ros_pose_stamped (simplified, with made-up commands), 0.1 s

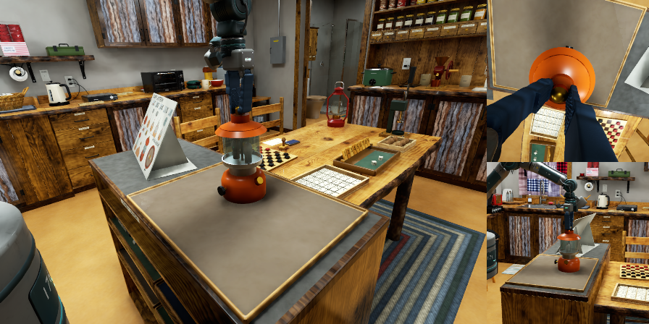R 659 93 266, 0 -1 -100, 2 100 -1, 26. Camera 251 -470 388, 56 74 -37, 79 -61 -5
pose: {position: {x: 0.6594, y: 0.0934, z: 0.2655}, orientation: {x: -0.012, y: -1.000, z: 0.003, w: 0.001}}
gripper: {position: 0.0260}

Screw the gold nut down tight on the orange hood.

pose: {position: {x: 0.6656, y: 0.0925, z: 0.2651}, orientation: {x: -0.249, y: -0.968, z: 0.001, w: -0.002}}
gripper: {position: 0.0220}
